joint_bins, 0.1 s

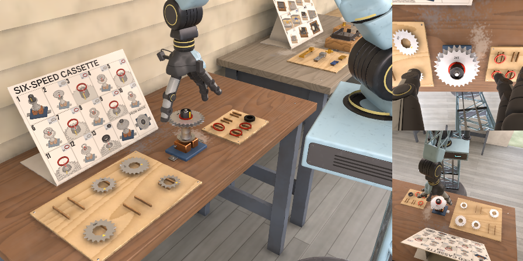R joints -37 29 -38 123 29 38 81, 580 50 157, -2 0 -100, -20 -98 1, 152, tips 0 -91 177, 30 124 158, 0 90 178, -30 122 159. Torso joints 549. Camera 19 995 693, 42 -76 -50, -87 -49 0

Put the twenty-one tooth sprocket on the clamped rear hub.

123 125 126 131 126 122 130 255 128 130 128 128 128 128 128 126 128 128 128 129 128
